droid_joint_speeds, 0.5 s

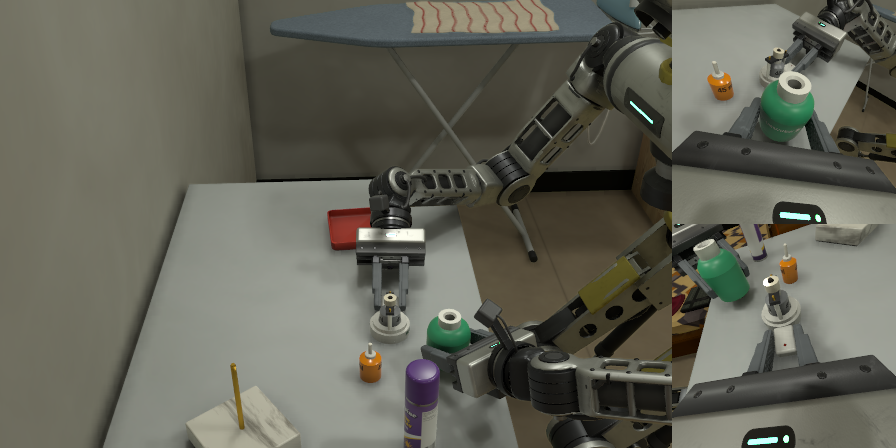R joints 31 7 -28 85 -112 68 -52, 498 56 19, 16 87 -47, 98 -18 0, 27. L joints 45 75 -69 109 144 -29 96, 438 194 45, 39 -83 -41, -90 -43 0, 59. Torso joints 227. Base. Camera 662 963 769, -8 -83 -55, -99 11 -3

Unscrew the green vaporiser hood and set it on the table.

[0.00, 0.00, 0.00, 0.00, 0.00, 0.00, 0.00, 0.84, -0.09, -0.04, 0.02, -0.06, 0.06, 0.01, -0.13, 0.53, 0.000, 0.000, 0.000, 0.000]
